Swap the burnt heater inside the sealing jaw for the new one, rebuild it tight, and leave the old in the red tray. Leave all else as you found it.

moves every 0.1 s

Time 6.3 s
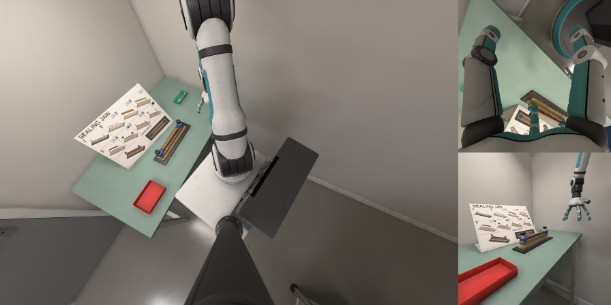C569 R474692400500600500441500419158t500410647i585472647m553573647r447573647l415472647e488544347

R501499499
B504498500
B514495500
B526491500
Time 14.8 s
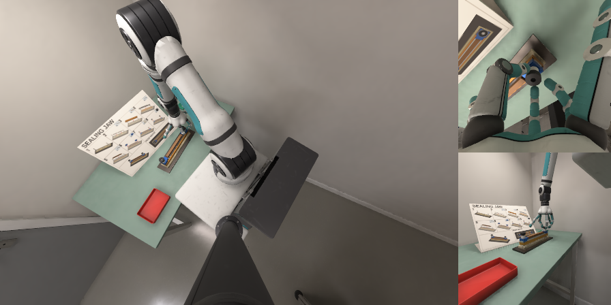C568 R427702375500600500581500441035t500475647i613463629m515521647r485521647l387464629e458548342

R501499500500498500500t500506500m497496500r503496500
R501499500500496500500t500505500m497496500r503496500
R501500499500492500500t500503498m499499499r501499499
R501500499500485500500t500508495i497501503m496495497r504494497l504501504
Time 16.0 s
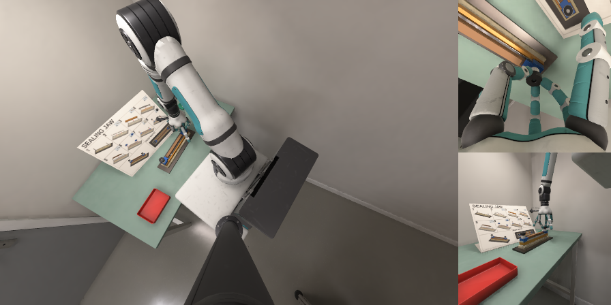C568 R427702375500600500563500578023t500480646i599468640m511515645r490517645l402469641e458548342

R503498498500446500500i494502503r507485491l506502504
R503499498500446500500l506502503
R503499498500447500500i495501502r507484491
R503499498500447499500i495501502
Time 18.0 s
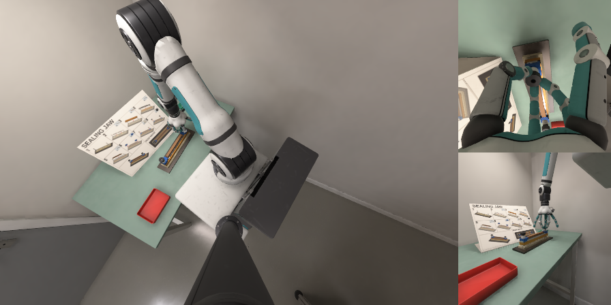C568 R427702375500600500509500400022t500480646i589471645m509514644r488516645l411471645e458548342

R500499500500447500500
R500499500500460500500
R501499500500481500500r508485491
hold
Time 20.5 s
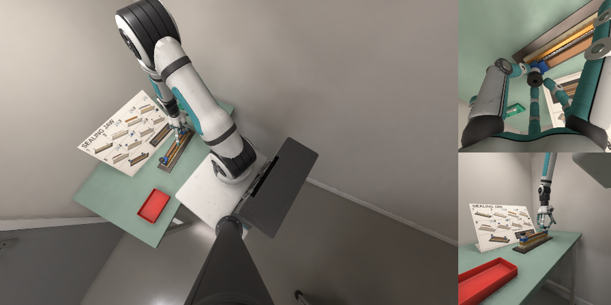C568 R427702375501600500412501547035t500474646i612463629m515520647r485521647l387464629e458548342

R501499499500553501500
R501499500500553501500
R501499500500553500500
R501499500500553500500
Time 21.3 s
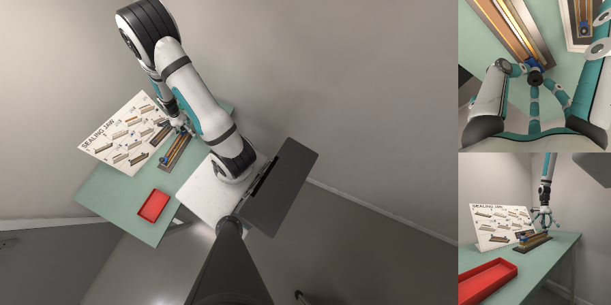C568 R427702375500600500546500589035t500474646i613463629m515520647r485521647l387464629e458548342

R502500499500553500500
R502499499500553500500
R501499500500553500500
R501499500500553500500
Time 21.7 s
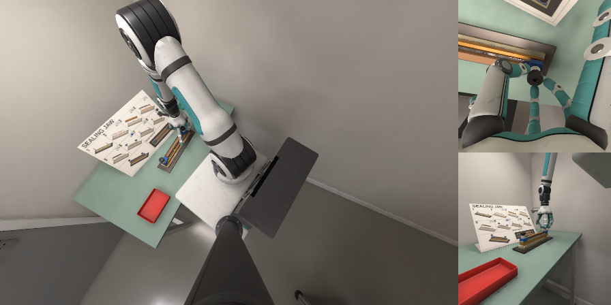C568 R427702375500600500595500530035t500474646i613463629m515520647r485521647l387464629e458548342

R501500500500553500500
R501499500501553500500
R501499500501553500500
R501499499500539500500
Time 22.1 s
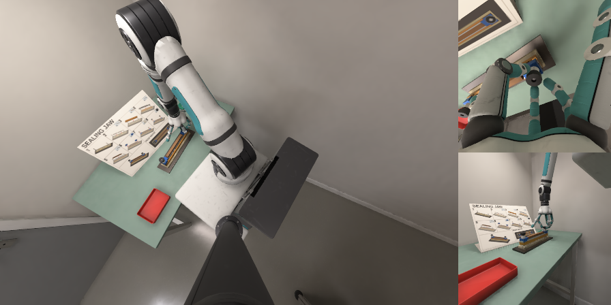C568 R427702375500600500589500454035t500474646i612463629m515520647r485521647l387464629e458548342

R501499499500518500500
hold
R501499500500500500500
hold
Rt500503500m498497500r502497500
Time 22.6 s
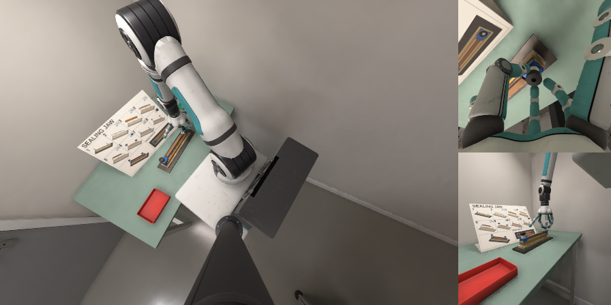C568 R427702375500600500580500440035t500474646i612463629m515520647r485521647l387464629e458548342

R501499500500499500500t500504500m497496500r503496500
R501499500500498500500t500504500m497496500r503496500
R501499500500498500500t500504500m498497500r503496500
R501500499500494500500t500501499m499499499r501499499
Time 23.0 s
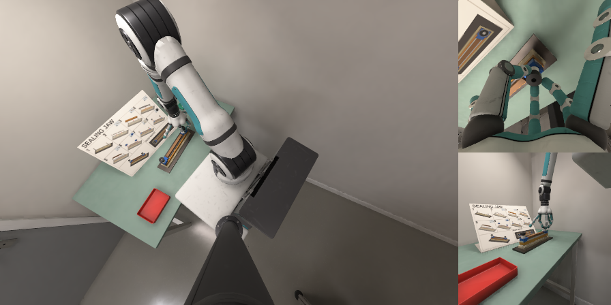C568 R427702375500600500582500442027t500478647i612463629m512517647r488517647l387464629e458548342

R501500499500488500500t500504497i497501503m498497497r502497497l503501503
R501499499500475500500t500508496i494502505m496494496r504495496l506501505
R501499500500460500500t500509496i494502505r504495497
R501499500500450500500i494502505l506502505
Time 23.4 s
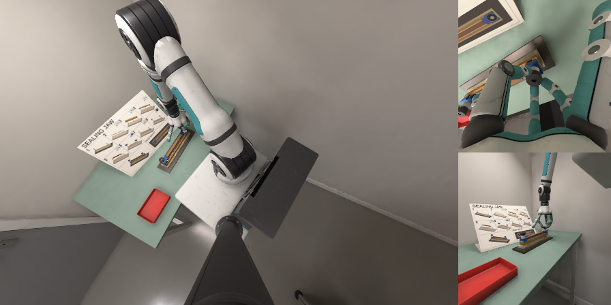C568 R427702375500600500597500475024t500479646i608465634m511516645r489515645l392465634e458548342

R501498499500447500500i494502505m496494497l506502505
R501498499500447501500i494502505l506502505
R501499499499447500500i494502504l506502504
R501499499500447500500i494502504
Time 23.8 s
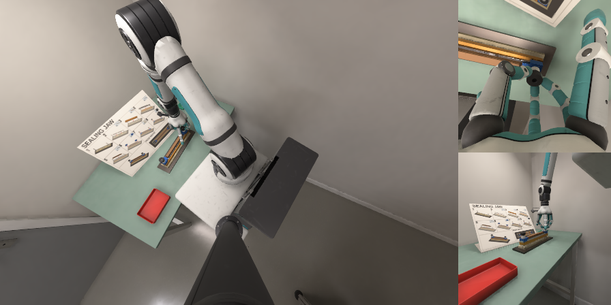C568 R427702375500600500587500550024t500480645i601467639m512516646r489516646l398467639e458548341

R501499499500447500500
R502499499500447500500i494502503m496493496l505502503
R502499499499447500500l506502504
R502499499499447500500
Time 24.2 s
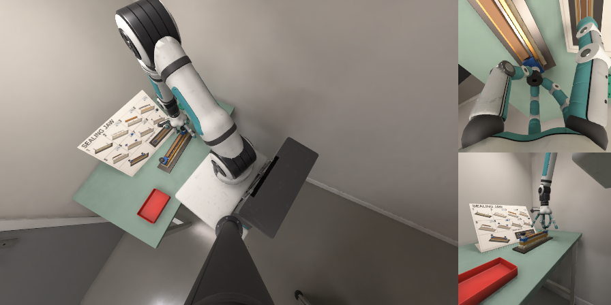C568 R427702375500600500526500597024t500480645i594469643m512516646r489516646l404469642e458548341

R502499498500447500500i495502502l504501502
R502499498500447500500l501500500
R502499498500447500500
R502499499500447500500t500506497m496492496r504494497l501501500
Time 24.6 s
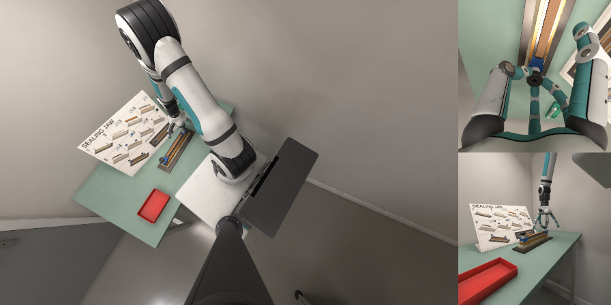C568 R427702375500600501450499587024t500480645i590471644m511517646r489516646l407470644e458548341

R502499499500447500500l503501501
R502499499499447499500
R502499499499447499500
R502499498500447500500
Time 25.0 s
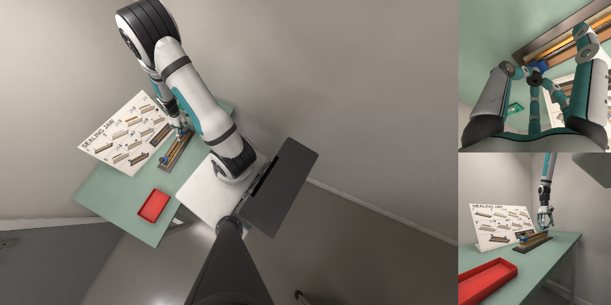C568 R427702375500600500404500526024t500480645i589471645m511517646r488516646l410471645e458548342

R502499499500447500500
R502499499500447500500
R502499499500447500500r506495496l501500501
R502499499500448500500
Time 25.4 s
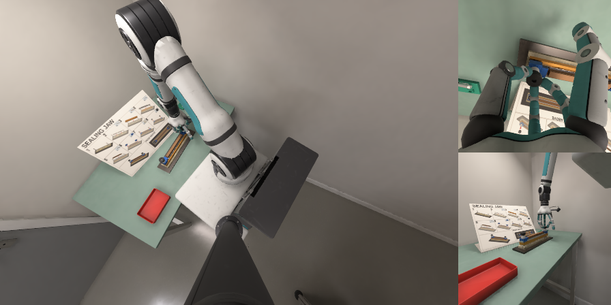C568 R427702375500600500413500451024t500480645i589471645m510516646r488516646l410471645e458548341

R502499499500447500500
R502499499500447500500
R502499499500447500500
R502499500500447500500m498493497
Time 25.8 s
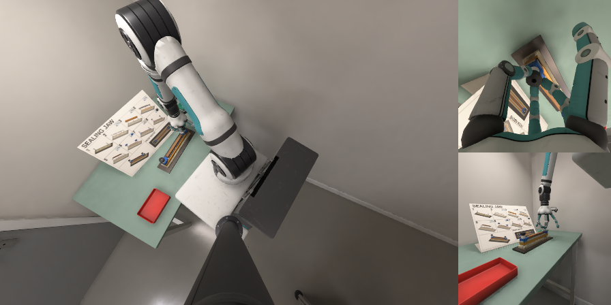C568 R427702375500600500473500404024t500479646i589471645m511516645r488516645l411471645e458548341

R502499500500447500500
R502499500500447500500
R502499500500453500500
R502499499500473500500
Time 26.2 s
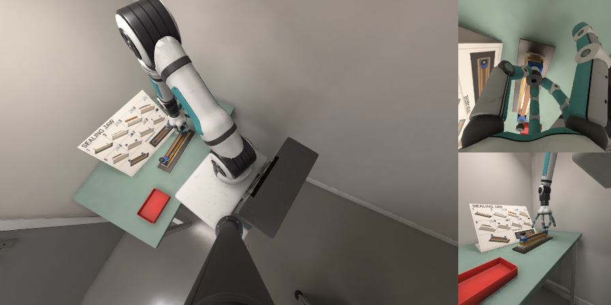C568 R427702375500600500546500411024t500479646i589471645m511516646r488515645l411471645e458548342

hold
R501499500500499500500
Rt500508496m497494497r505497498
Rt500505497m498496498r503498498
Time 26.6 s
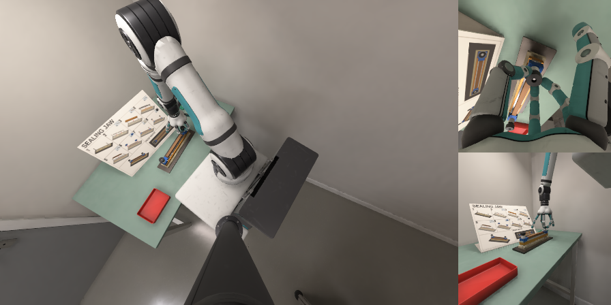C568 R427702375500600500553500415024t500479646i589471645m511515646r489516645l411471645e458548342

R501499500500501500500t500501500m499499500r501499500
R501499500500502500500t500499500m501500500r499500500
R501499500500502500500m501500500
R501499500500504500500t500499500m501501500r499501500
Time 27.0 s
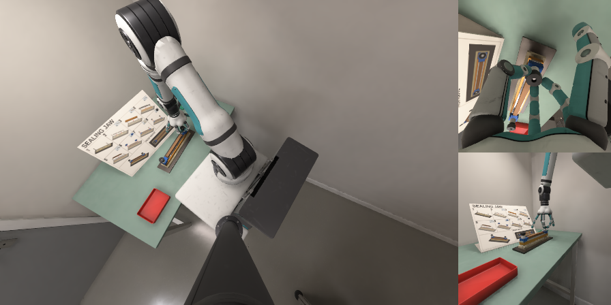C568 R427702375500600500550500414026t500477646i589471645m512516646r488516646l411471645e458548342

R501499500500510500500t500499500
R501499500500519501500t500497500i502499499m501502500r499502500l498500499
R501499499500534501500t500498500
R502499499500546500500t500499500
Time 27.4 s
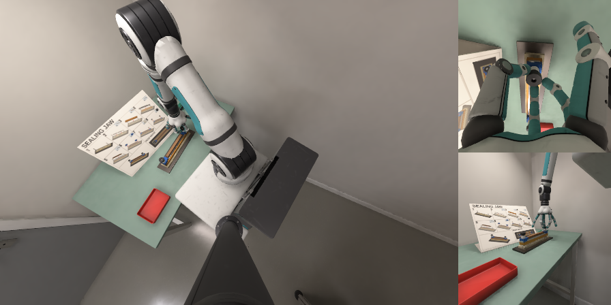C568 R427702374500600500515500401031t500475646i591471644m513518646r487518646l410471645e458548342

R501500500500552500500i510497495m501502500r499502500l490496494
R501500500500553500500t500499500i512496493m502502500r499502500l487495492
R501499500500553500500i513496492m502502500l485495491
R501499500500553500500i512496491r499502501l488496491
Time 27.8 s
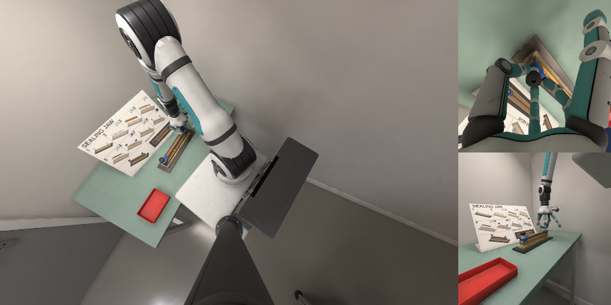C568 R427702375500600500441500419034t500474646i603467637m515520646r486520646l396466637e458548342

R501499500500553500500i510497493l490497492
R501499500500553500500i507497494
R501499500500553500500
R501500499500553500500i502499498l499500499
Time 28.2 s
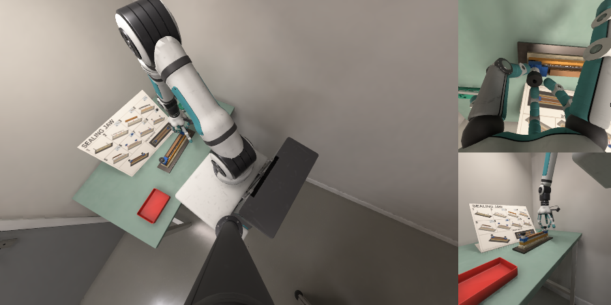C568 R427702375500600500401500485035t500474646i612463630m515520646r485521647l388463630e458548341

R501500499500553500500l499500499
R501499500500553500500
R501499500500553500500
R501499500500553500500
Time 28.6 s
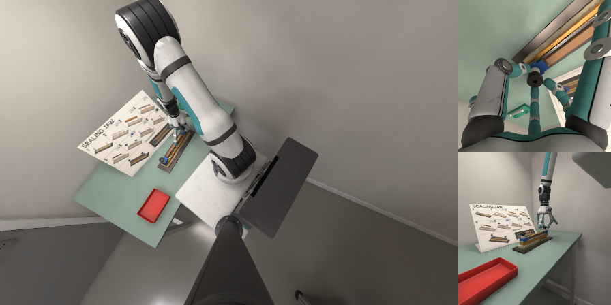C568 R427702375500600500419500559035t500474646i612463630m515520646r485521647l387463629e458548341

R501499500500553500500
R501499500500552501500
R501499500500552501500
R501499500500553500500
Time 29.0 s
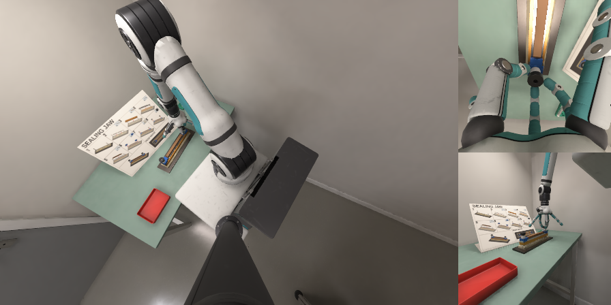C568 R427702375500600500483500599035t500474646i612463630m515520646r485521647l387463629e458548341

R501499500500553500500
R501500499500553500500
R501499500500553500500
R501499500500553500500
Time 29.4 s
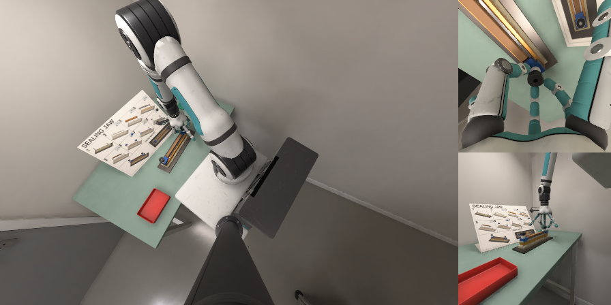C568 R427702375501600500558500582035t500474646i612463630m515520646r485521647l387463629e458548341

R501499500500553500500
R501499499500553500500
R501499500500553500500
R501499500500553500500
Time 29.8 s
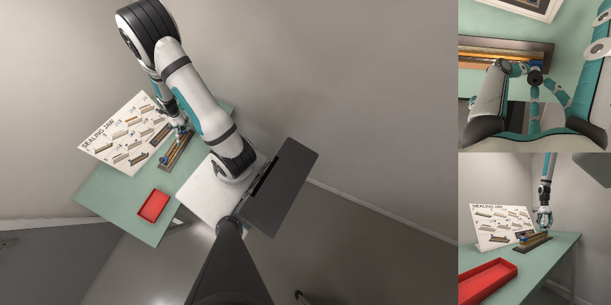C568 R427702375500600499599500517035t500474646i612463630m515520646r485521647l387463629e458548342

R501500500501553500500
R501500499501553500500
R501499499500551500500
R501499500500535500500
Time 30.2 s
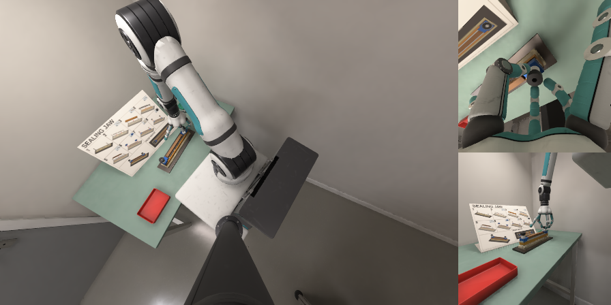C568 R427702375500600500584500445035t500474646i612463630m515520646r485521647l387463629e458548342

R501499500500515500500
hold
hold
Rr500499500
R501499500500498500500t500503500m498497500r502496500
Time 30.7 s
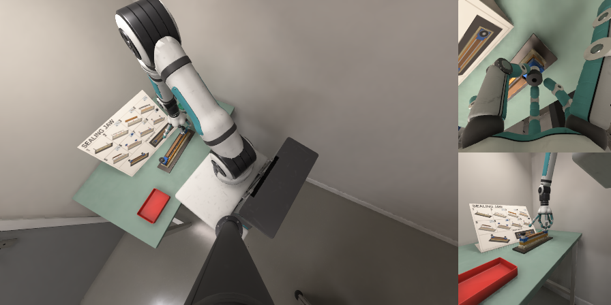C568 R427702375500600500580499440035t500474646i612463630m515520646r485521647l387463629e458548342

Rt500504501r503496500
R501499500500497501500m497497501r503496500
R502499500500491501500t500505500m497497500
R502499500500484500500t500502498m499499499r501499499l501500501
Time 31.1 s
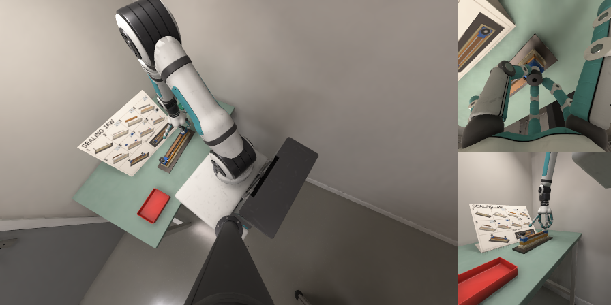C568 R427702375500600500584500446027t500477647i612463630m513517647r488517647l387463629e458548342

R501500499500469500500t500505497i497501503m498497498r503496498l504501503
R501500499500455500500t500508495i494502505m497495497r504494496l506502505
R501499500500448500500t500508496m497494497l506502505
R501499500500447500500t500508496i494502505l506502505
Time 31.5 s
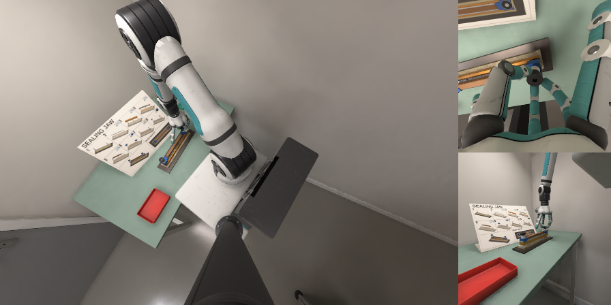C568 R427702375500600500600500502024t500479646i607465634m511517646r489515646l392465633e458548342

R501499500500447500500i494502505m497493496r504496497l506502505
R501498499500447501500i494502505l506502505
R501498499500447501500i494502504l506502504
R501499499500447500500t500507497i494502504l506502504
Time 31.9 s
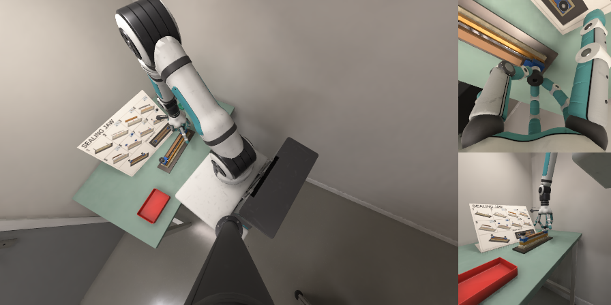C568 R427702375500600500570500572024t500480645i601467639m512518646r489515645l399467639e458548341

R501499499500447500500m497492496l506502504
R501498499500447500500i495502503l506502503
R501498499500447500500
R501499499500447500500
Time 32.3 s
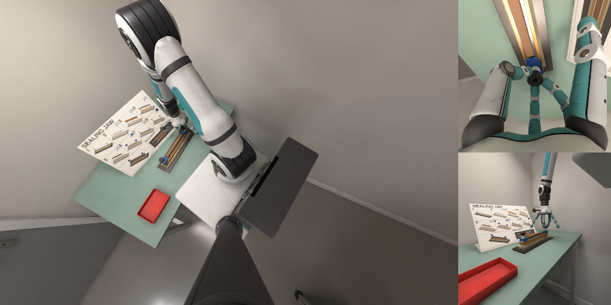C568 R427702375500600500499500600024t500480645i595469643m512518646r489516646l407470643e458548341

R501499499500447500500i497501501m497491496r504494497l504501502
R501499498500447500500
R501499498500447500500i497501501
R501499498499447500500i497501502l502501501
